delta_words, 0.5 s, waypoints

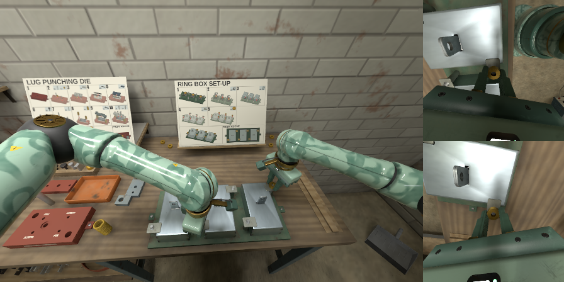R 236 485 309, 0 100 0, -43 0 90, 24. L -35 489 174, -2 100 2, -27 1 -96, 24. Base. Camera 571, 0 65 76, 100 0 0

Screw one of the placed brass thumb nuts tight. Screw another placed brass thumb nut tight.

R right 0 tipaway 0 open 12 L right 1 down 2 near 2 tipnear 1 open 12 B500500500
